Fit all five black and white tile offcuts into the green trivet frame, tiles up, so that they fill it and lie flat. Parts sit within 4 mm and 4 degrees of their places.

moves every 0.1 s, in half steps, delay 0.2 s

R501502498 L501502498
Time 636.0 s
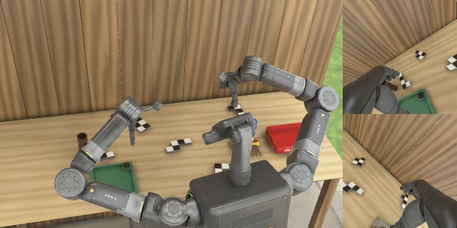C540 R562781616500600500465500594096t515488623i521606624m504606625r487607622l472604602e644766588 L466795575500600500536500407096t515512623i521394624m504394625r487393622l472396602e428781498

hold
Li501500500r500511501l500502501
L501500498i502500500m501500500r500542494l502524507
Li502500500m502500500r502563467l506554496
Lr503549448l507560468
Lr502521458l505537455
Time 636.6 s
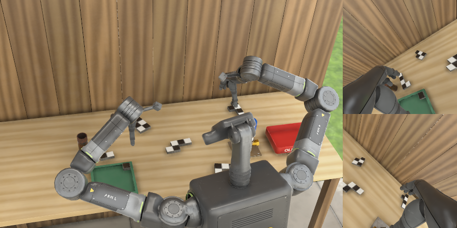C540 R562781616500600500465500594096t515488623i521606624m504606625r487607622l472604602e644766588 L466795575500600500536500407096t515512623i523395624m505394625r489451601l476440605e428781498

Ll501510466
hold
Li500502501r500499495l500499494
L506506502t500494501i500508501m500506500l501499497
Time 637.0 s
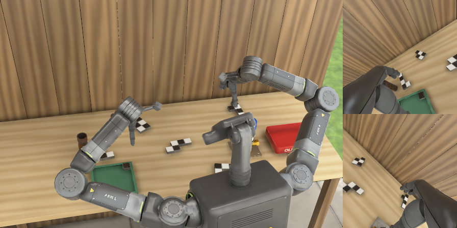C540 R562781616500600500465500593096t515488623i521606624m504606625r487607622l472604602e644766588 L466795575500600500536500407096t515512623i523395624m506394625r490460570l478462562e428781498

L515512507t500490501m500510500
L530524520500502500500t500492501i501505500m500505500
L545536536t500496500i501502500m500504500
L562552550500504500500t500493501i500504500m500504500r500500499l500500499
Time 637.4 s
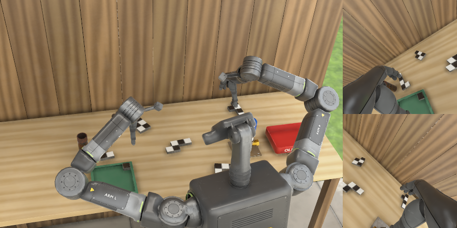C540 R562781616500600500465500594096t515488623i521606624m504606625r487607622l472604602e644766588 L469798578500600500535500406086t515503624i524403625m506402625r490459566l479461560e428781500

L574562561t500499500i500501500m500502500r500501500l500500499
L583568566502504501500t500501500l500500501
L585568567502504501500l500500501e541514588
L585568567e545512583
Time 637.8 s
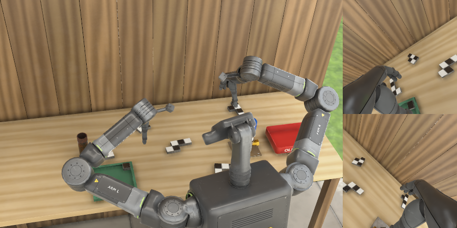C540 R562781616500600500465500594096t515488623i521606624m504606625r487607622l472604602e644766588 L483809590500600500533500406082t515501625i524405625m506404625r490460566l479461560e433784515

L583570569501504498500r500499500
L583570569501504498500
L582570567501504498500
L579570562502504501500
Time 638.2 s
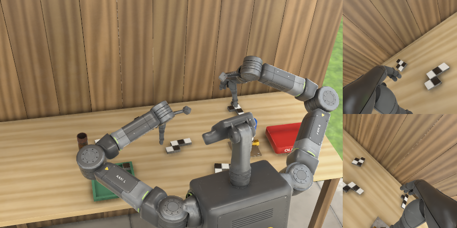C540 R562781616500600500465500594096t515488623i521606624m504606625r487607622l472604602e644766588 L499822604500600500530500405083t515502625i524404625m506404625r490460566l479461560e442788531

L571570555502504501500e558526558
L555568544e547526543
L539562531501502498500e535526530
L524552518501502498500
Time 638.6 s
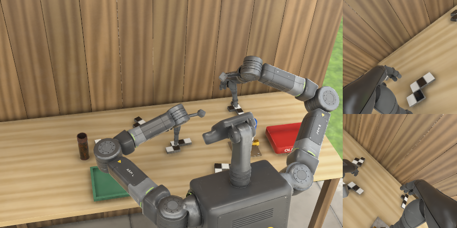C540 R563781616500600500465500593096t515488623i521606624m504606625r487607622l472604602e644765588 L511834614499600500528500404083t515502625i524404625m506404625r490460566l479461560e454793542

L511536509
L502520501
hold
L500502497
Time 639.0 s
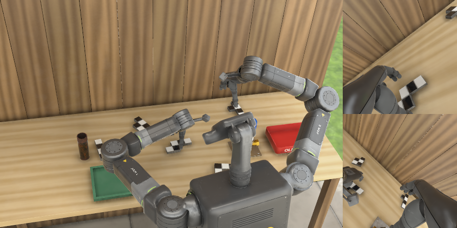C540 R563781616500600500465500594096t515488623i521606624m504606625r487607622l472604602e644766588 L514841616500600500528500404083t515502625i524404625m506404625r490460566l479461560e457797545

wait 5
L498502496
hold
hold
hold
L500508497t500497500i500503500m500503500
L500516497t500496500i500505500m500505500
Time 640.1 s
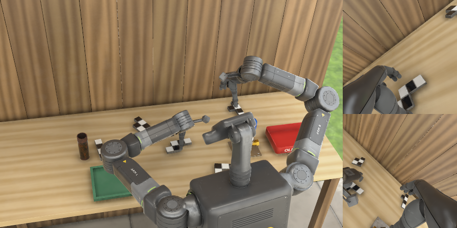C540 R563781616500600500465500593096t515488623i521606624m504606625r487607622l472604602e644766588 L514842616500600500528500404083t515502625i524404625m506404625r490460566l479461560e456798545

L500528497t500496500
L497534497t500496500i500505500m500505500
L497530497t500496500i500505500m501505500
L498520499t500496500i500505500m501505500
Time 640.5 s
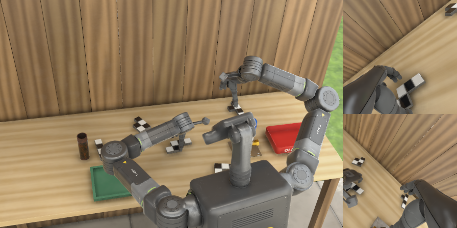C540 R563781616500600500465500593096t515488623i521606624m504606625r487607622l472604602e644766588 L514846616500600500527500404072t515497625i524410625m506409625r490460566l479461560e456800545

L500510497t500496500i500505500m500505500
Lt500496500i500505500m500505500
Lt500496500i500505500m500505500
Lt500496500i500505500m500505500
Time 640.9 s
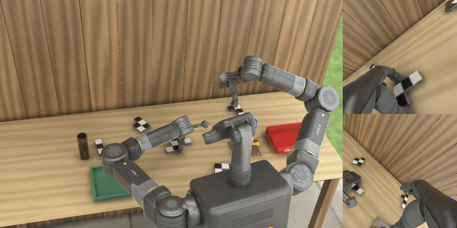C540 R563781616500600500465500594096t515488623i521606624m504606625r487607622l472604602e644766588 L514849616500600500528500404061t515492625i524417625m506416625r490460566l479461560e456802544

Lt500496500i500505500m500505500
Lt500499500i500501500m500501500
Lt500492499i500503499m500502499r500500499l500500499
Lt501485499i499505500m500505499r500500497l501500497
Lt501481498i499508499m500508498
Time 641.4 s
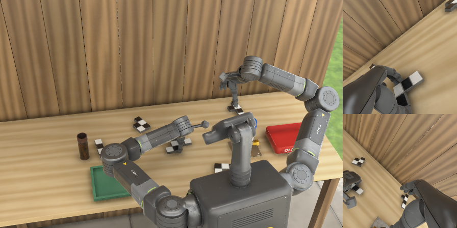C540 R563781616500600500465500594096t515488623i521606624m504606625r487607622l472604602e644766588 L514849616500600500528500404055t515489624i524419625m507419625r490460565l479461559e456802544

Lt501483498r500500497l501499497
Lt501482498i499511499m499510498r500500497l501500497
Lr500500497l500500498
Lr500500497l500500498
L500496497r500500497l500500498
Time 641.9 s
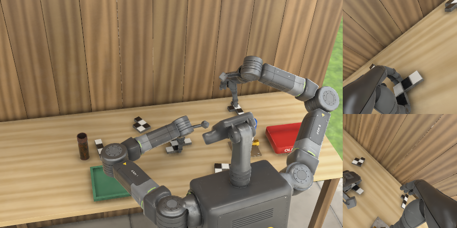C540 R563781616500600500465500594096t515488623i521606624m504606625r487607622l472604602e644766588 L514849616500600500528500404054t515489624i523420625m506420625r490460561l479461555e456802544

L498484499
L491466492m500509498r500499498l500499498
L480444483e480464486
L458438466500502500500e459460468
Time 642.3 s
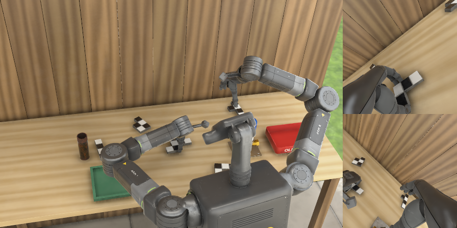C540 R563781616500600500465500594096t515488623i521606624m504606625r487607622l472604602e644766588 L514847616500600500527500404054t515489624i523420625m506420625r490460559l479461553e456800544

L432444447t500482498r499499499l500499499e439466445
L411464432500502500500e423482421
L402480427500502500500e420492408
L399494424500504500500r500499499e424500398
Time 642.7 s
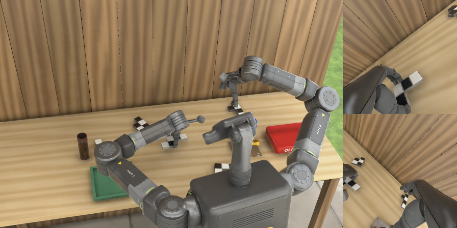C540 R563781616500600500465500593096t515488623i521606624m504606625r487607622l472604602e644766588 L505836609500600500527500404054t515489624i523420625m506420625r490459557l478459552e445795535

R500502497 L400502423e430504391
L402500424500504500500e440502386
L402500424e449500381
L402502424497504500500e458502377
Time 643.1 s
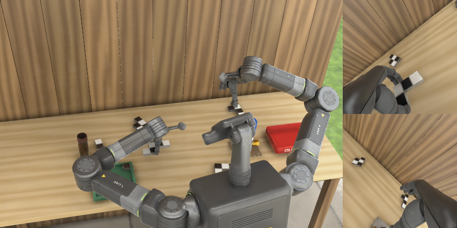C540 R562781616500600500465500593096t515488623i521606624m504606625r487607622l472604602e644766588 L485835595500600501525501403054t515489624i523420626m506420625r490458556l478459551e432795513

L399502424e467500372
L405506427e477500376
L411508432500502500500
L426516442
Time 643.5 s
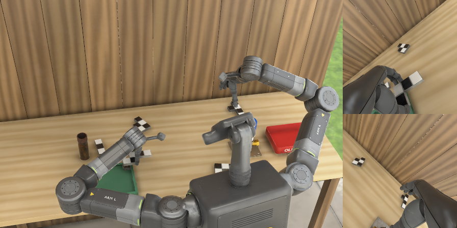C540 R562781616500600500465500593096t515488623i521606624m504606625r487607622l472604602e644765588 L466835580500600500523500403054t515489624i523420626m506420625r490458556l478459551e425796489

L441524455500502500500
L464528472500502500500
L482526484
L495518493
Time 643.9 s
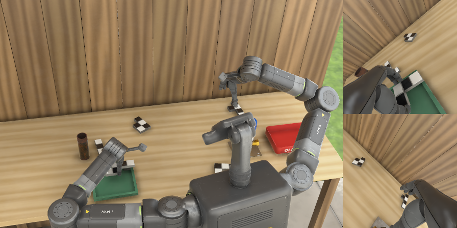C540 R562781616500600500465500594096t515488623i521606624m504606625r487607622l472604602e644766588 L452839569500600500521500402054t515489624i523420626m506420625r490458556l478459551e425796473

L500510497
hold
hold
hold
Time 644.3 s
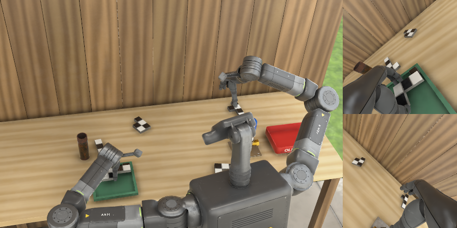C540 R562781616500600500465500594096t515488623i521606624m504606625r487607622l472604602e644766588 L451841569500600500521500402054t515489624i523420626m506420625r490458556l478459551e425797472

hold
hold
L504500501
hold
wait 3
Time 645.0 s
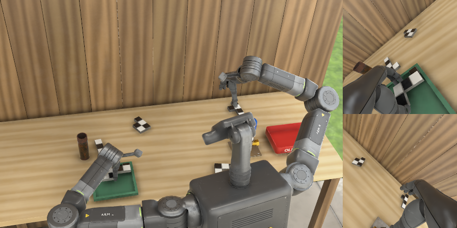C540 R562781616500600500465500593096t515488623i521606624m504606625r487607622l472604602e644765588 L451841569500600500521500402054t515489624i523420626m506420625r490458556l478459551e425797472

L501502498
L503506497
L503508497
L504508498
L503508500
L503512500
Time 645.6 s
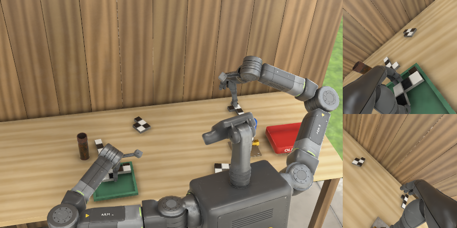C540 R562781616500600500465500594096t515488623i521606624m504606625r487607622l472604602e644765588 L451842569500600500521500402054t515489624i523420626m506420625r490458556l478459551e425797472

L501514498
L501514498
L501514498
L502510501
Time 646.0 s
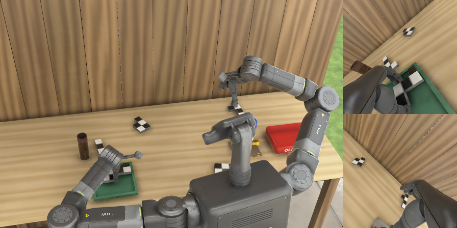C540 R562781616500600500465500594096t515488623i521606624m504606625r487607622l472604602e644766588 L451845569500600500521500402054t515489624i523420626m506420625r490458556l478459551e425798472

L503506503
L505502504
hold
hold
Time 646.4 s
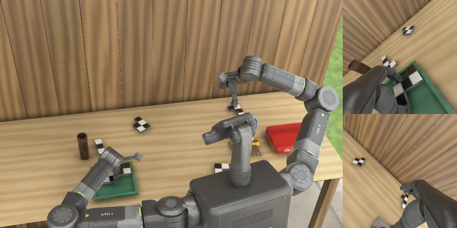C540 R562781616500600500465500594096t515488623i521606624m504606625r487607622l472604602e644765588 L451846569500600500521500402054t515489624i523420626m506420625r490458556l478459551e425798473

hold
Lt501489499i500506499m500505499
Lt500498500i500501500m500501500
Lt500501500i500499500m500499500
Lt500501500i500498500m500498500
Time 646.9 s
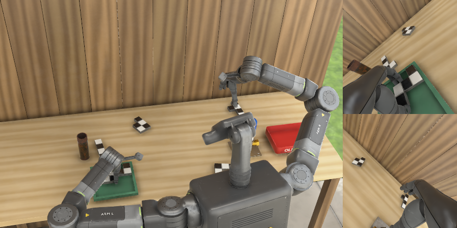C540 R562781616500600500465500594096t515488623i521606624m504606625r487607622l472604602e644765588 L452846570500600500521500402055t514490624i524420625m506420625r490458556l478459551e425798473

Lt500501500i500498500m500498500
Lt500502500i500497500m500498500
Lt500504500i500494500m500495500r500501502l500501502
Lt500503500i500495500r500501504l501503503
Lt501501500r500501503l501502505
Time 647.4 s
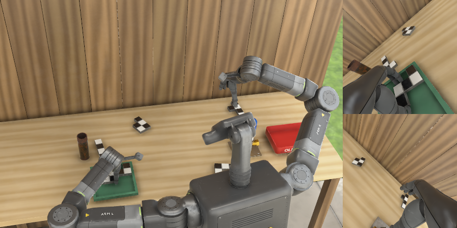C540 R562781616500600500465500593096t515488623i521606624m504606625r487607622l472604602e644765588 L452846570500600500521500402063t514493624i524415626m506416625r490458557l478459552e425798473

L501502498r500501506
Lm500499500l500500503
Lr500500504
Lr500500502l500500502
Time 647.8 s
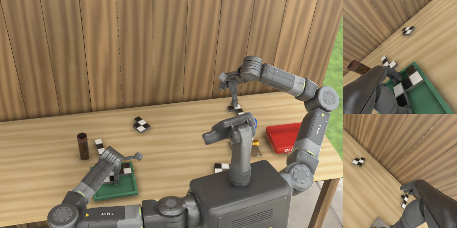C540 R562781616500600500465500594096t515488623i521606624m504606625r487607622l472604602e644766588 L452846570500600500521500402067t515494624i524413626m506413625r490460562l479461556e425798473

Lr500500502
Ll501500502
L501500498t500498500i500501500m500502500
L501492498t500495500i500504500m500505500
L504482498t500495500m500505500
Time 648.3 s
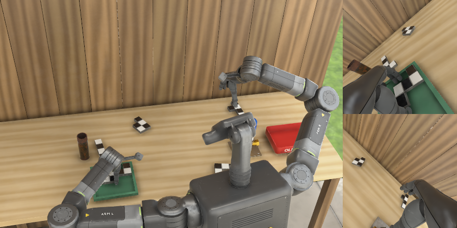C540 R562781616500600500465500594096t515488623i521606624m504606625r487607622l472604602e644766588 L451846570500600500521500402066t515494624i524413626m506413625r490460566l479461560e425798473

L519464503t500495500i500504500m500505500
L539448504500502500500i500501500m500501500
L570448510500504500500t500491500i500504500m500504500r500500498l500499498
L595462512500506500500t500501500i500500499m500501500r500501500l500499500e500486568
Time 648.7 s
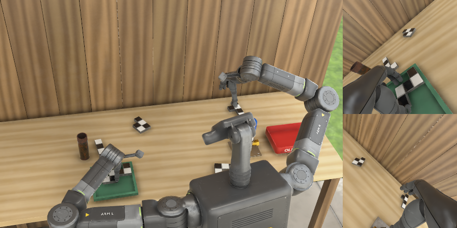C540 R562781616500600500465500594096t515488623i521606624m504606625r487607622l472604602e644765588 L454840570500600500521500402055t515488624i524417626m506418625r490460566l479461560e425797475

L615480516500508500500t500501500i500501500r500500501
L622490517500508500500m500499500r500500501l500500501
L623498516500508500500
L620500516500506500500i500501500
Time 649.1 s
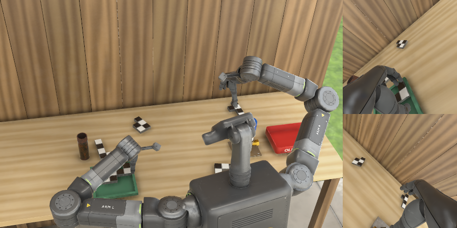C540 R562781616500600500465500594096t515488623i521606624m504606625r487607622l472604602e643766588 L477834574500600500516500401053t515487624i524419625m506419625r490460566l479460560e425795490

L622502515500506500500e535490619
L623502516500508500500e548484622
L620502516500508500500
L622500517500508500500
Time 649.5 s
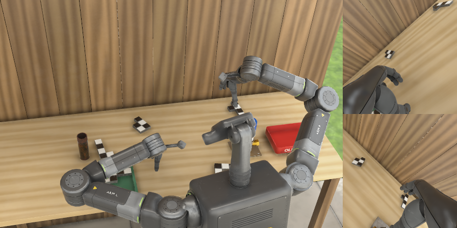C540 R562781616500600500465500594096t515488623i521606624m504606625r487607622l472604602e643766588 L497835576500600500512500401053t515487624i524419625m506419625r490460566l479460560e431794512

L620502516500506500500
L620502516500506500500
L620500516500508500500e593488598
L619500515500508500500e596486587
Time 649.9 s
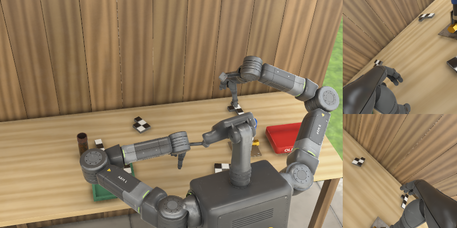C540 R563781616500600500465500594096t515488623i521606624m504606625r487607622l472604602e644766588 L523835581500600500507500400053t515487624i524419625m506419625r490460566l479460560e446794535

L620500513501508498500e600486577
L619504515501506498500
L612508514501506498500
L600514512500506500500
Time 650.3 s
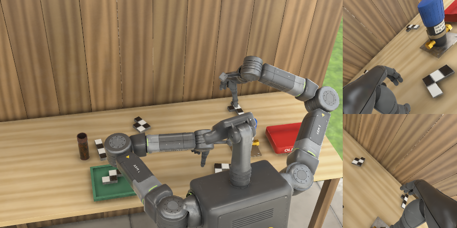C540 R563781616500600500465500594096t515488623i521606624m504606625r487607622l472604602e644766588 L544834583500600500502500400053t515487624i524419625m506419625r490460566l479460560e465792550

L582522509500506500500
L560528507501504498500
L534530503
L516526500501502498500
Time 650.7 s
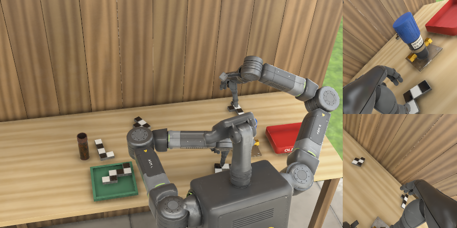C540 R563781616500600500465500594096t515488623i521606624m504606625r487607622l472604602e643766588 L560838586500600500499500400053t515487624i524419625m506419625r490460566l479460560e481794557

L503514500
L500508497e500494500
hold
hold
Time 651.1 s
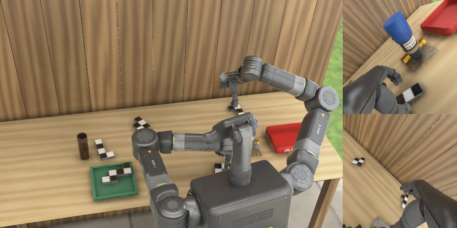C540 R563781616500600500465500593096t515488623i521606624m504606625r487607622l472604602e643766588 L562841586500600500498500400053t515487624i524419625m506419625r490460566l479460560e482795558

hold
L498500499
hold
L497500497
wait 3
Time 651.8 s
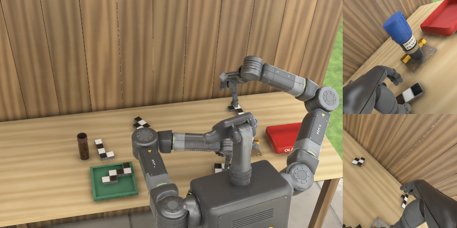C540 R563781616500600500465500593096t515488623i521606624m504606625r487607622l472604602e643766588 L562841586500600500498500400053t515487624i524419625m506419625r490460566l479460560e482795558

L498508499t500496500i500504500m500505500
L500518497t500495500i500505500
L500528497t500495500i500505500m500505500
L501534498t500496500i500505500m500505500
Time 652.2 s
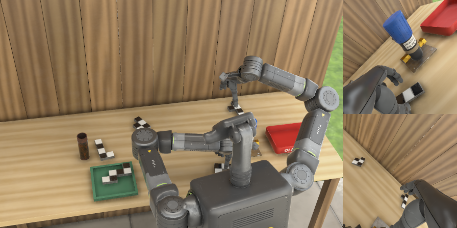C540 R563781616500600500465500593096t515488623i521606624m504606625r487607622l472604602e643766588 L562843586500600500498500400046t515484625i524422625m506423625r490460566l479460560e482795558

L500530497t500496500i500505500m500505500
L498522499t500496500i500505500m500505500
Lt500496500i500505500m500505500
L498506499t500496500i500505500m500505500
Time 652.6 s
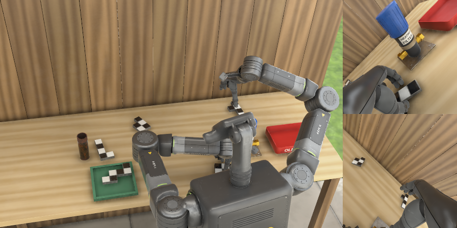C540 R563781616500600500465500594096t515488623i521606624m504606625r487607622l472604602e643766588 L562848586500600500498500400034t515479625i524429625m506430625r490460566l479460560e482799558

Lt500495500i500505500m500505500
Lt499495500i500505500m500505500
Lt499500500i500505500m500502500
Lt500496499i500502499m500502499
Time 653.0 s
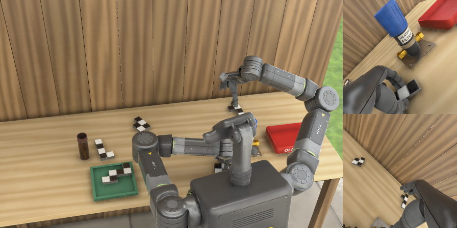C540 R563781616500600500465500593096t515488623i521606624m504606625r487607622l472604602e643766588 L562848586500600500498500400026t515476625i524435626m506435626r490460566l479460560e482799558

Lt501488497i499504498m500505498r500500498l500500498
Lt502481495i499506498m500507497r500500497
Lt502481495i499508498m500508497r500500497l501500497
Lr500500497
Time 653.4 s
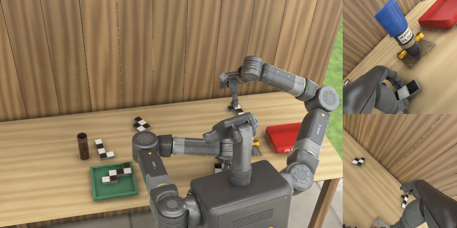C540 R563781616500600500465500594096t515488623i521606624m504606625r487607622l472604602e643766588 L562848586500600500498500400024t515474624i524435625m506435625r490460564l478460558e482799558

Li499509498m499509497r500500497l501499498
Lr500500497l500500498
Lr500500497l500500498
L500496497
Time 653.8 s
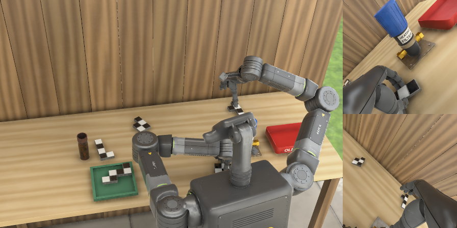C540 R563781616500600500465500593096t515488623i521606624m504606625r487607622l472604602e643766588 L562848586500600500498500400024t515474624i524435625m506435625r490460561l479460555e482799558

L500488497r500499497l500499498
L500474497
L500458497
L500448497r500499499l500499498
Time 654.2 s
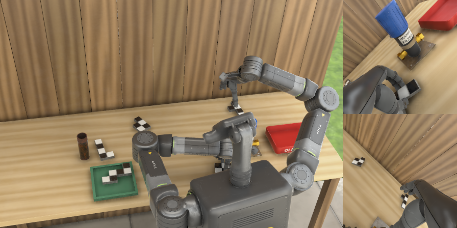C540 R563781616500600500465500593096t515488623i521606624m504606625r487607622l472604602e643766588 L562846586500600500498500400024t515474624i524435626m506435625r490459558l478459553e482798558

L500446497e503462500
L500458497
L498470499r499499499
L497486497
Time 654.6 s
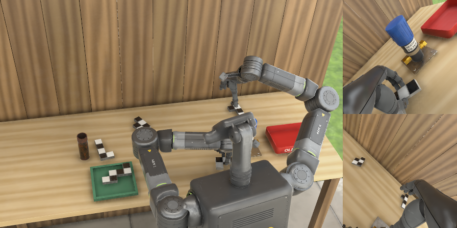C540 R563781616500600500465500593096t515488623i521606624m504606625r487607622l472604602e643765588 L563836586500600500498500400024t515474624i524435626m506435625r490459557l478458551e482792558

hold
hold
hold
hold
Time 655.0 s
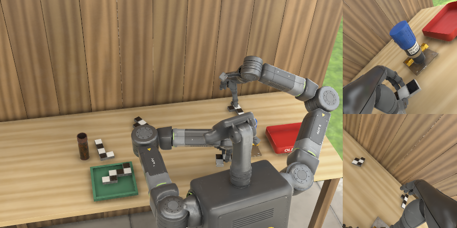C540 R563781616500600500465500593096t515488623i521606624m504606625r487607622l472604602e643765588 L562835586500600500498500400024t515474624i524435626m506435625r490458556l478458551e482791558

hold
hold
L500502497
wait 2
B502503504
B506511516
B512523534
B517534551
B522543563
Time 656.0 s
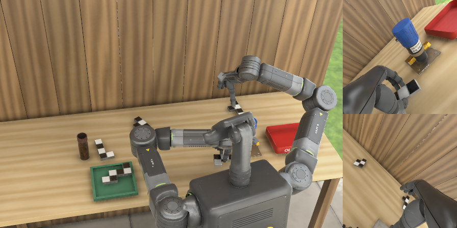C540 R550781616499600500459500591096t515488623i521606624m504606625r487607622l472604602e634765592 L551835587499600500504500400024t516474624i524435626m506435625r490458556l478458551e474791555

B524549569
B524549570
B521545564
B518538555
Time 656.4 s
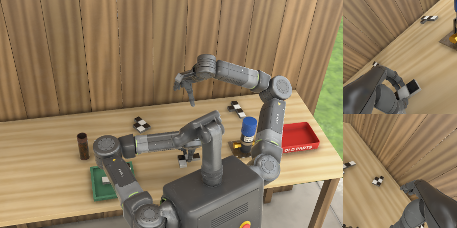C540 R506781614501600499444501583096t515488623i521606624m504606625r487607622l472604602e592765605 L513835584501600500521500402024t516474624i524435626m506435625r490458556l478458551e442791538

B514528541
B508515524
hold
hold
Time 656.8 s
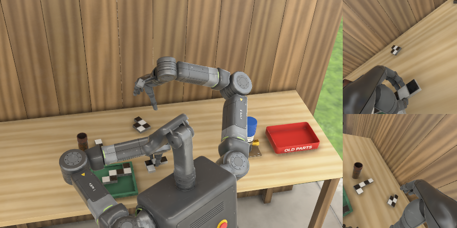C540 R477781606501600500434500575096t515488623i521606624m504606625r487607622l472604602e564765609 L488835578501600500533500406024t516474624i524435626m506435625r490458556l478458551e424791524

hold
hold
L493502496500500500500
hold
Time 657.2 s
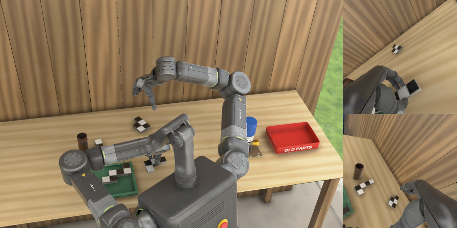C540 R480781607500600500434500575096t515488623i521606624m504606625r487607622l472604602e565765609 L490835579500600500533500406024t516474624i524435626m506435625r490458556l478458551e424791524

L500500497
hold
hold
hold
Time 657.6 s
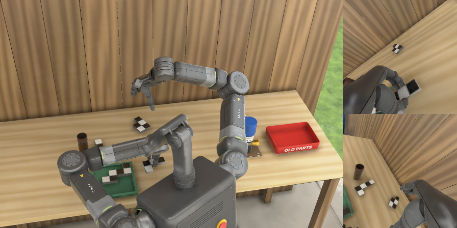C540 R479781606500600500434500575096t515488623i521606624m504606625r487607622l472604602e564765609 L489835578500600500533500406024t516474624i524435626m506435625r490458556l478458551e424791524

hold
L498500496500504500500
L497500495500508500500
L492500491500516500500
